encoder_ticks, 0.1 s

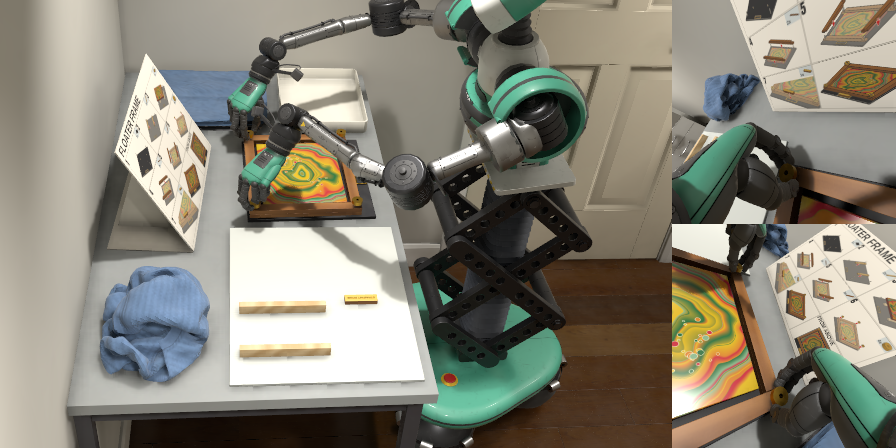R joints 72 50 -72 75 91 -50 -27, 615 -246 50, -1 -1 -100, 72 69 -1, 21, tips 14 27 124, 24 62 126, 7 63 125, -10 40 66, -22 39 60. L joints 69 9 -68 69 20 -94 90, 617 47 50, 0 0 -100, -77 -64 0, 19, tips 16 -28 125, 24 -61 126, 6 -64 125, -10 -40 66, -21 -39 60. Torso joints 236. Base. Camera 716 1655 1300, -14 -76 -63, -99 13 7
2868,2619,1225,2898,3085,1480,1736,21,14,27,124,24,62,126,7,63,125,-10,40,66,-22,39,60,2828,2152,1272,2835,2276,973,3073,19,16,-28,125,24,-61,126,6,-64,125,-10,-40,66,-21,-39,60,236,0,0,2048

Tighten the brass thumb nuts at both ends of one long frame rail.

2878,2654,1181,3008,2848,1523,2159,2,17,42,121,23,54,123,6,56,123,-10,40,63,-21,39,57,2811,2243,1267,2940,2319,1098,2896,3,16,-38,121,23,-56,123,6,-57,123,-10,-41,63,-21,-39,57,236,0,0,2048
